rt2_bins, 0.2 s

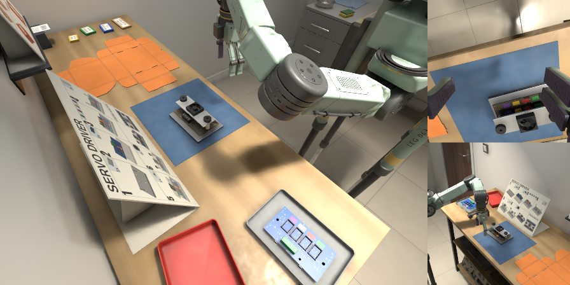R 433 -402 159, 0 0 -100, 23 97 0, 106. Base. Camera 870 101 564, -38 -50 -78, -80 60 1

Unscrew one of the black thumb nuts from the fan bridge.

0 157 122 122 128 129 79 106 128 128 128
